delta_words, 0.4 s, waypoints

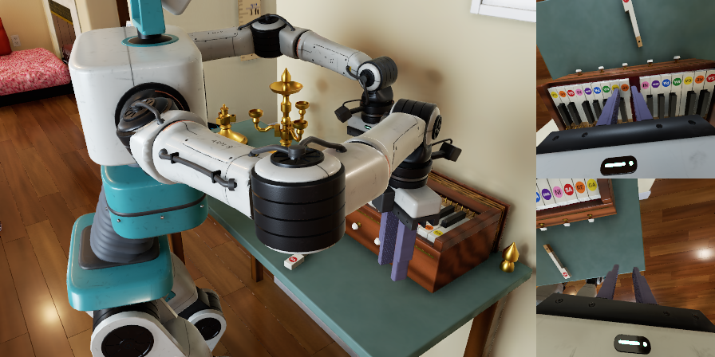R 202 510 612, 0 100 0, 29 0 -96, 32. L 230 524 895, 7 100 -3, -57 7 82, 28. Base. Camera 658, -1 48 87, 100 2 0

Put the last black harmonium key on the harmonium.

L up 8 open 8
